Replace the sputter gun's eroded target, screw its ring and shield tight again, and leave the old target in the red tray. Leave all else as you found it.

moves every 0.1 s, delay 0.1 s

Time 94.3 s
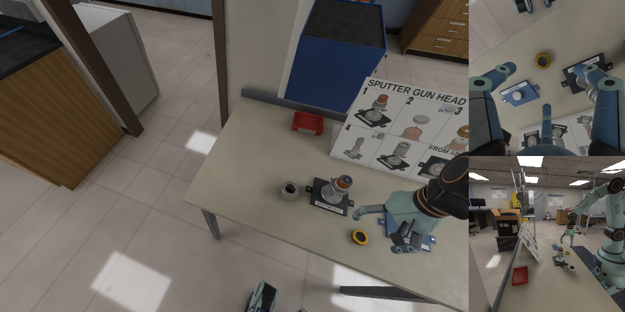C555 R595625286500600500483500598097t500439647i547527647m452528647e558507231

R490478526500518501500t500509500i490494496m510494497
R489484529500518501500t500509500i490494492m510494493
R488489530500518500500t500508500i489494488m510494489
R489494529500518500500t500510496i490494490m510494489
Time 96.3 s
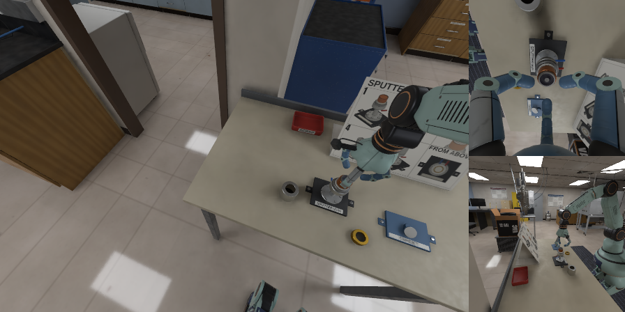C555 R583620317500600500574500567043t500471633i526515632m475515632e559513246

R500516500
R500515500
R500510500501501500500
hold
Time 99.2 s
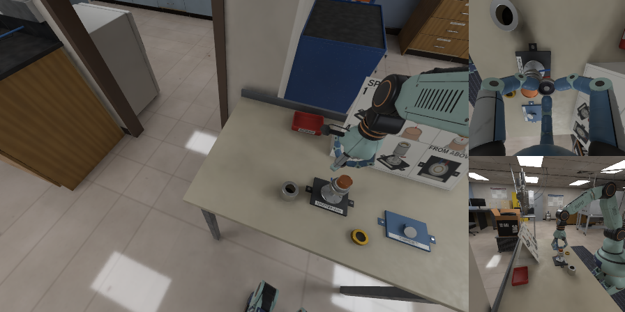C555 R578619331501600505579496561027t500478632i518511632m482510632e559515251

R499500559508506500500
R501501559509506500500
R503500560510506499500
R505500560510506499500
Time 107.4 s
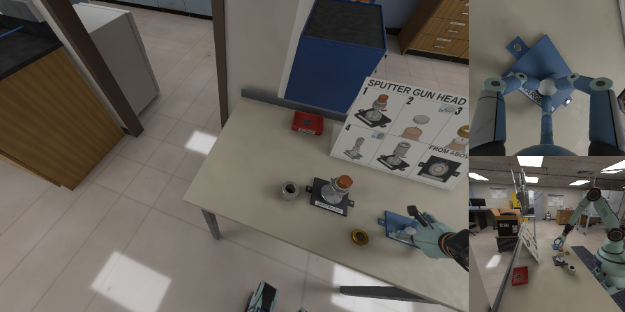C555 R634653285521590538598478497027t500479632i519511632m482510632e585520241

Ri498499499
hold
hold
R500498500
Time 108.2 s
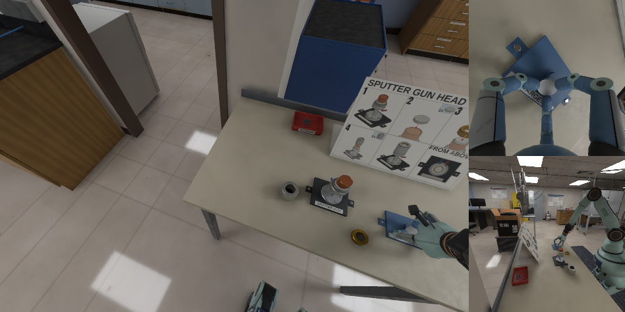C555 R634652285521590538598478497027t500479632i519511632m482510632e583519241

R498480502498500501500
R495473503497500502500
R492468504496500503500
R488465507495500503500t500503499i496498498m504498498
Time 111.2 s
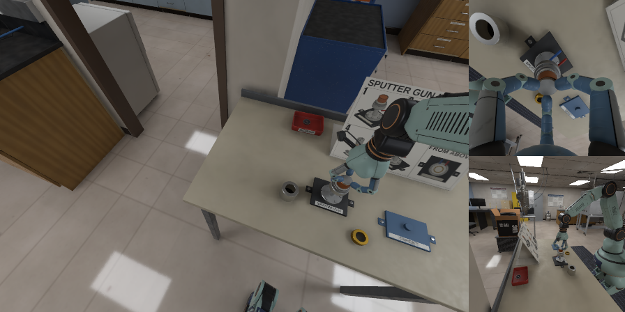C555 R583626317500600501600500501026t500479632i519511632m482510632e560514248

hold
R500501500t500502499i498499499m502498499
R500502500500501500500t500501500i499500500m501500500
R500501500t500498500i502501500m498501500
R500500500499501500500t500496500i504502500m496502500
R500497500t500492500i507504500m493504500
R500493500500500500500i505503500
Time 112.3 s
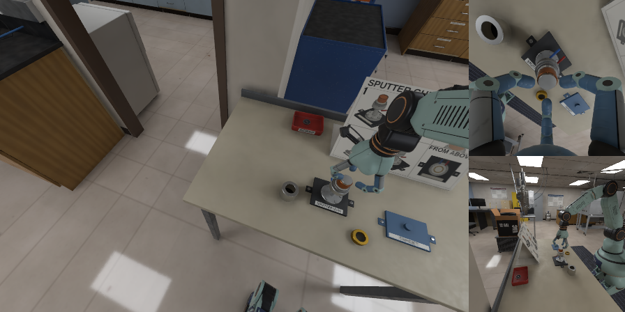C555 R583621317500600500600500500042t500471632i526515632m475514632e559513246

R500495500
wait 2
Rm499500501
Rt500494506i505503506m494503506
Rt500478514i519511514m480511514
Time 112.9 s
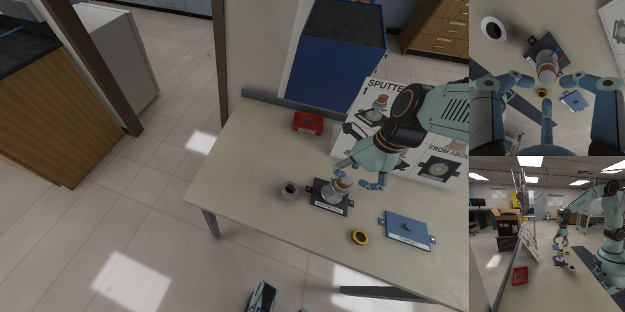C555 R583618317500600500600500500043t500471632i526515632m475514632e559512245

Rt500463514i530517514m470518514
Rt500457507i534520508m466520508
Rt500470500i525515501m474515501
Ri516509498m485509498
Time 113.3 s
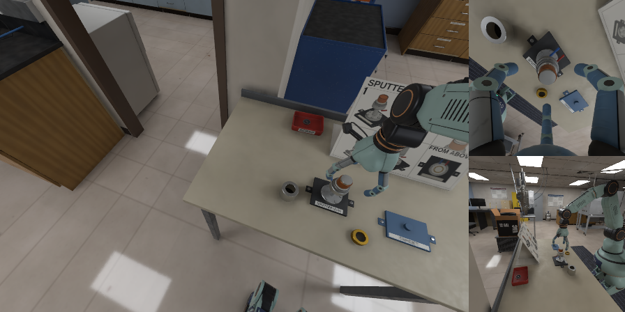C555 R583618317500600500600500500114t500433649i555532648m444532649e559512245

hold
hold
R501496498500496500500t500505501i495497500m504498500
R503493494500492500500t500515500i490494500m510494500
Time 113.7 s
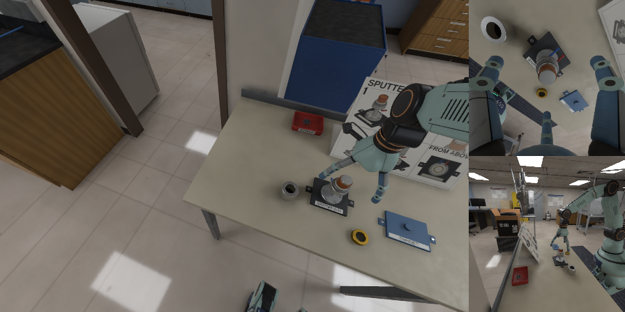C555 R583618317500600500600500500142t500419647i571541647m430541647e559512244

R506494486500489500500t500512500i490494500
R509496477500487500500t500508499i491495499m508495499
R512499470500485500500t500505499i491495499m509495499
R513503465500485500500t500504500i490494500m509495500
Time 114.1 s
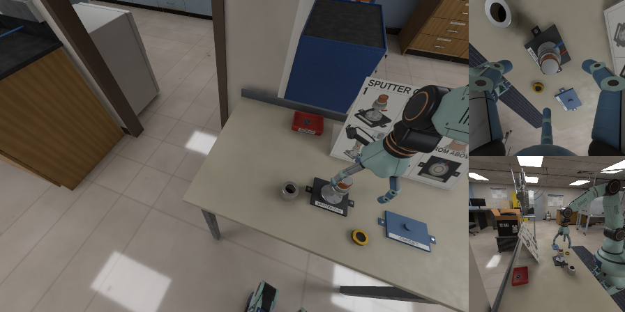C555 R585615311500600500599500516120t500432647i559534647m441534647e558510239

R514508463500485500500t500505500i489494500m510494500
R514513464499484500500t500507500i489494500m510494500
R513520468499485499500t500508500i490494500m510494500
R512527472500485499500t500508500i490494500m510494500
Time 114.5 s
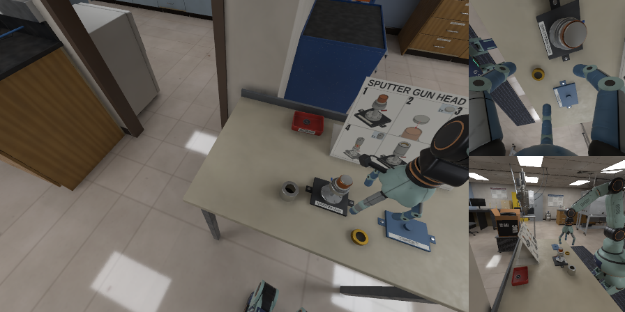C555 R592620293500600500591500541093t500441647i544526646m454526647e557507231

R509531478500485500500t500508500i490494500m510494500
R507534483499484500500t500508500i496497500m505497500
R505533489499485499500t500508500i496498500m505498500
R503531493500485499500t500512500m504498500
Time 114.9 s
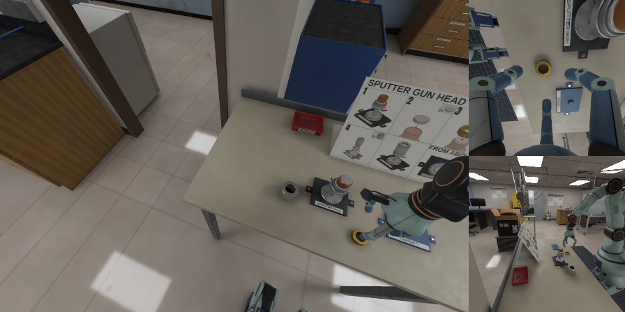C555 R595632285499600500581500559073t500450647i535520647m463521647e560508234

R501525497500485500500t500503500i494497499m506497499
R500520499500485500500t500515497i479488493m521488493
R500514499500488500500t500505499i495497499m505497499
R500509499500491500500t500502501i506503502m494503502
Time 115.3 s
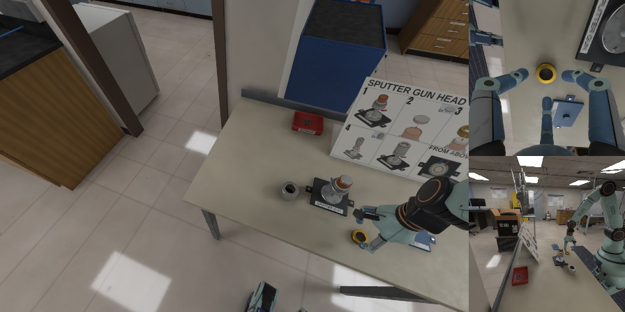C555 R596644283500600500565500576052t500460646i527516645m473516645e565511240

R500504500500495499500m489506503
hold
Rt500499500
R500500500
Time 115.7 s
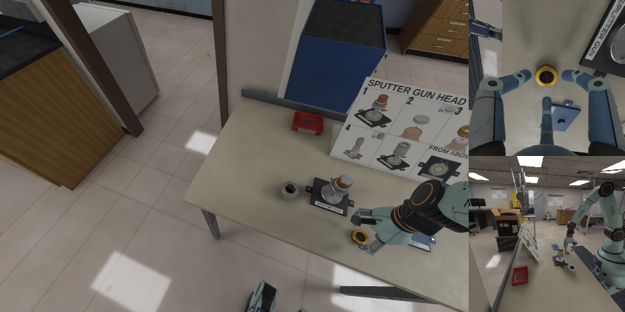C555 R596646283500600500558500581058t500462647i532518647m468518646e566512241

R500501500
R500506500
R500511499
R500513499
R500513500
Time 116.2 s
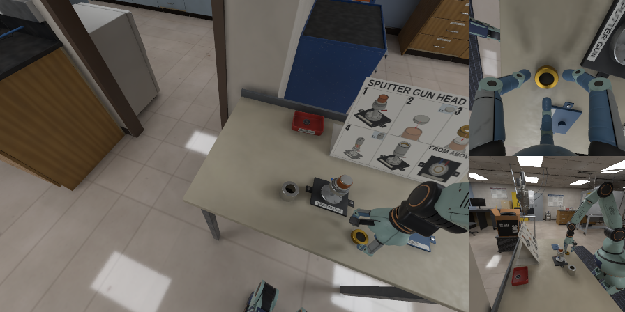C555 R596649282500600500558500581059t500462647i532519647m467519646e567513243

R500511500
R500508500
R500504500
hold
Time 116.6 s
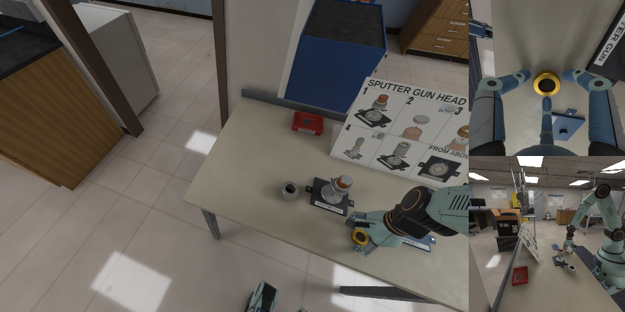C555 R596653282500600500558500581059t500462647i532519647m467519646e570516246

hold
Rt500512500i491495500m510494500
Rt500509498i489494497m511494497
Rt500522492i473484488m526485489
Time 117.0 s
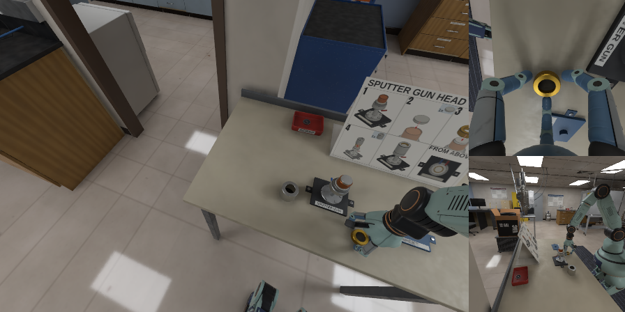C555 R596654282500600500558500581049t500468647i529516647m472516647e570516246

Rt500532483i462478474m537479475
Rt500534482i461477472m538478473
hold
R500499500
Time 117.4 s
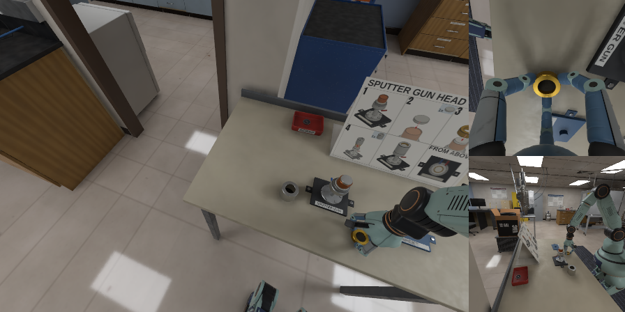C555 R596654282500600500558500581038t500472645i523514645m477513644e570516246

R500497500
R500494500
R500490500
R500488500500494500500
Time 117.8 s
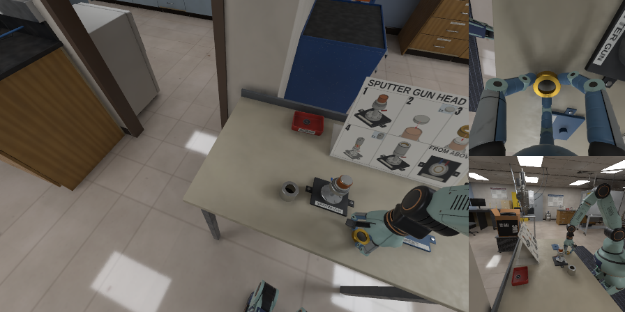C555 R596652282500600500558500581038t500473645i523514645m477513644e569515246

R500487500500484500500
R499483501500472501500
R499476502500462500500
R499469503500456500500
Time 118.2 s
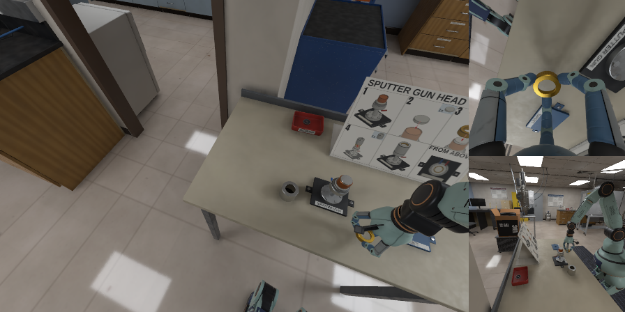C555 R596645283500600500530500595038t500473645i523514645m477513644e566512241

R497463506500454500500
R495461511500455500500
R494461517500454500500
R492465523499454500500
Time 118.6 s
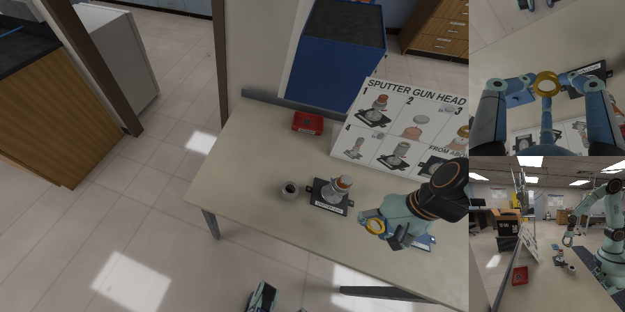C555 R594629287500600500462500593038t500473645i523514645m477513644e560508233

R489470529499454500500
R487478533500455500500i463476472m537479474
R486486536500455500500
R486492537500454501500
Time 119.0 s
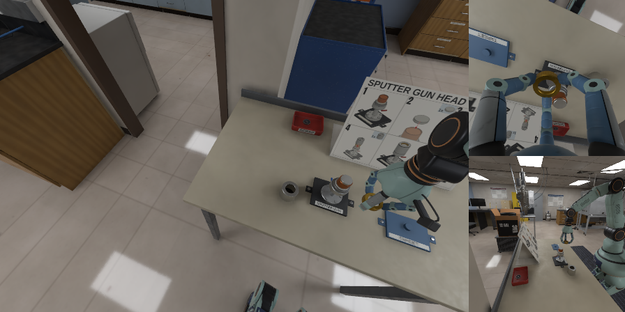C555 R589617300501600500412501547038t500472645i524514645m477513644e557507233

R487497535500454501500
R489502528501455500500
R491506522501455500500
R494508515501459500500
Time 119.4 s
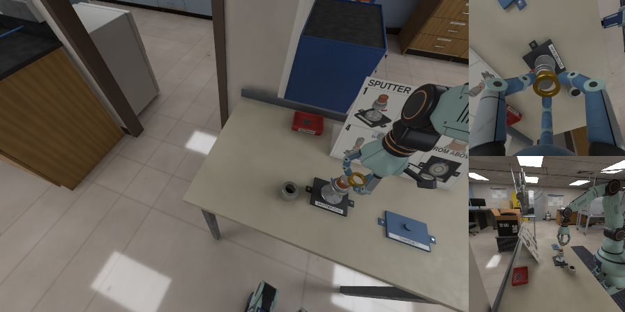C555 R584616314500600499402500478038t500472645i524514645m477513644e558510241

R498508508501467500500
R499506503501478500500
R499503501500491500500
hold
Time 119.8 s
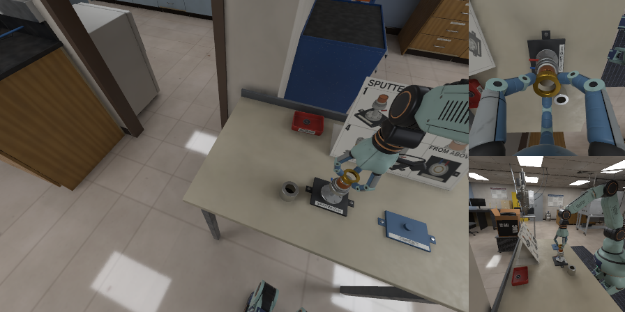C555 R583619317500600500420500440038t500472645i524514645m477513644e559512245

hold
hold
R501503499
R501506499
R500508500
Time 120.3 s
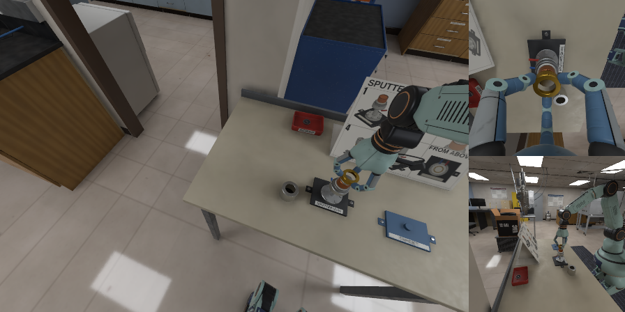C555 R583620317500600500420500440038t500472645i524514645m477513644e559513246

R500508500
R500507500
R500506500
hold
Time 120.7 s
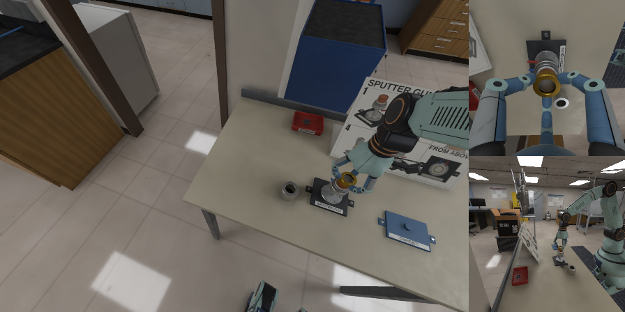C555 R583623317500600500420500440038t500472645i524514645m477513644e560513247

hold
Ri463475472
hold
R501501499500501500500
R500501500500509500500
R500501500500519500500
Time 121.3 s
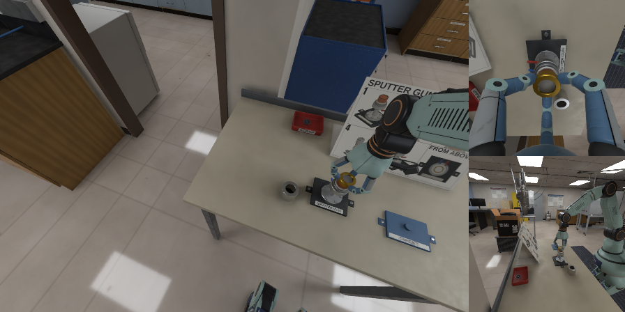C555 R583624317500600500420500440038t500472645i524513645m477513644e560514248

R501501500500536501500
R501501500500551501500
R501501500500558500500
R500501499500559500500
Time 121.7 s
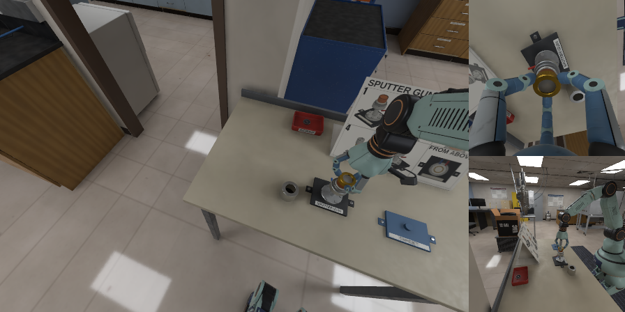C555 R583624317500600500401500487038t500472645i524513645m478514644e560514248

R500501499500559501500
R500501499500559501500
R500501499500560500500
R500501499500559500500
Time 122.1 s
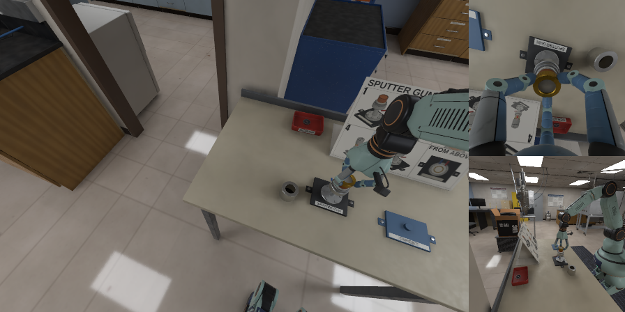C555 R583624317500600500428500569038t500472645i524513645m478514644e560514247

R500501499500560501500
R500501499500559501500
R499501499500560501500m535477474
R499501500500559500500
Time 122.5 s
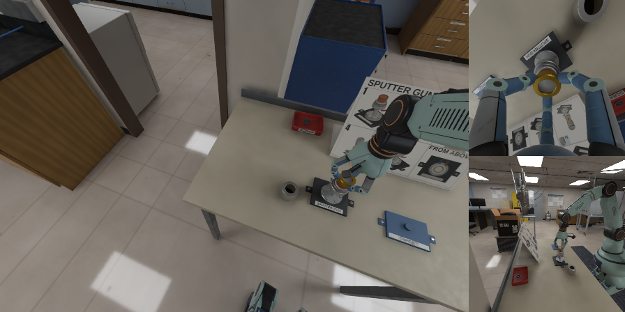C555 R583624317500600500508500600038t500473645i525513645m478514644e560514248

R499501500500559500500
R499501500500559500500
R499501500500560500500
R499501500500559500500
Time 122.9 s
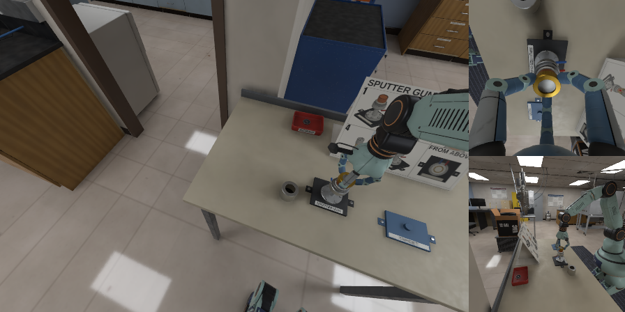C555 R583624317500600500582500557038t500472645i524513645m478513644e560514248

R499501500500558500500
R499501500500559500500
R499501500500559500500
R500501501500559500500
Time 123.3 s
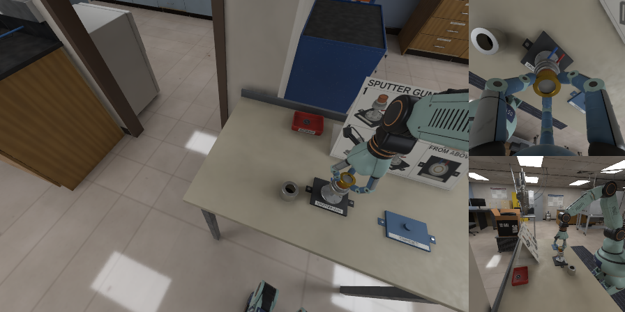C555 R583624317500600500596500472038t500472645i524513645m478513644e560514248

R500501501500559500500i461477471
R500501501500555500500
R500501501500534500500
R500501500500512500500
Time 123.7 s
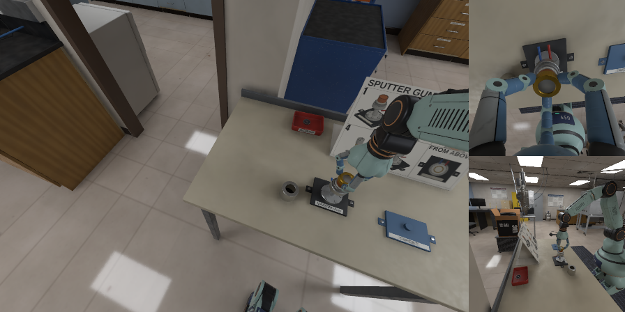C555 R583624317500600500540500408038t500472645i524514645m477513644e560514248

hold
hold
R500501501500499500500t500525488i470480481m528482483
R500501501500497500500t500509497i489493496m511493496
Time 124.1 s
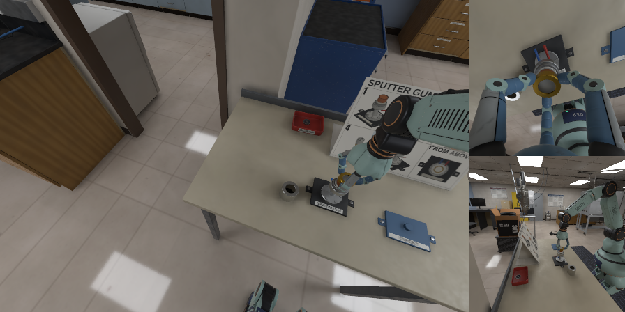C555 R583624317500600500530500405038t500472645i524514645m477513644e560514248

R500501501500492500500t500499500i501500500m499500500
R500501501500484500500t500497500i502501500m498501500
R500502500500467500500t500497500i503501500m498502500
R500501500500450500500
